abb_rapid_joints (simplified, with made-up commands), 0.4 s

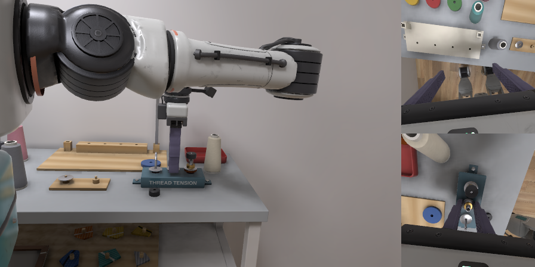R joints -28 89 27 115 -91 90 -50, 348 -443 49, 0 0 -100, -96 26 0, 32. L joints 112 24 -86 106 -67 97 -96, 369 53 208, 0 0 -100, 0 -100 0, 128. Torso joints 290. Base. Camera -343 -218 316, 89 -38 -24, -38 -92 6
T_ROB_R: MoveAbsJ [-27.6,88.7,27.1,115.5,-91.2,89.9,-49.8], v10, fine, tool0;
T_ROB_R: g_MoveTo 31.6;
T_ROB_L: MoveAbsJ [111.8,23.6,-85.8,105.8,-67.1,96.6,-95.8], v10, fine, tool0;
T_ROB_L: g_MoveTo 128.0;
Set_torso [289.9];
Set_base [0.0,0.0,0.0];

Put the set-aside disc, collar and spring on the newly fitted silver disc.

T_ROB_R: MoveAbsJ [-22.8,90.1,30.7,115.0,-86.5,97.1,-49.4], v150, fine, tool0;
T_ROB_R: g_MoveTo 25.5;
